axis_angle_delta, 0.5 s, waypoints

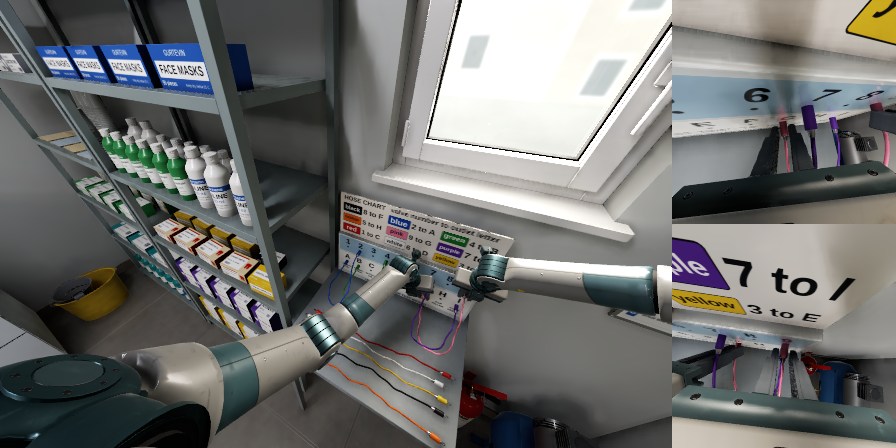R 726 -211 1004, 42 -6 -91, -13 -99 0, 19. L 745 -92 914, 38 -40 -84, -13 -92 38, 18. Base. Camera 138 30 1671, 73 29 -62, 37 -93 0

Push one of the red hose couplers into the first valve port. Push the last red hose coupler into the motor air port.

right position: -0.3 0.1 0.7; rotation: -0.08 0.96 -0.25 0.1; gripper: 1.9
left position: -1.4 1.0 2.2; rotation: 0.08 -0.30 0.95 0.2
base: 0.0 0.0 0.0
